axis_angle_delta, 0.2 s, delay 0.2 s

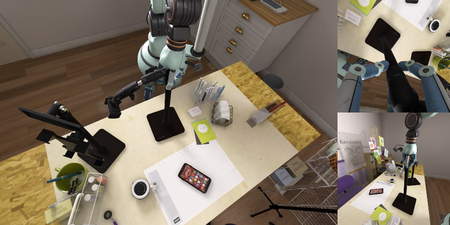R 333 134 366, 18 -4 -98, 69 -70 15, 18, tips 0 -18 145, 14 10 146, -16 5 146. Camera 722 208 827, -50 -7 -87, -26 96 7

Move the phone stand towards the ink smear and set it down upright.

position: -0.3 0.6 0.2; rotation: 0.14 -0.97 -0.21 0.2; gripper: 2.1; thumb: 0.0 2.8 -1.7; index: -3.4 -2.1 -3.0; middle: 3.5 -1.7 -2.9
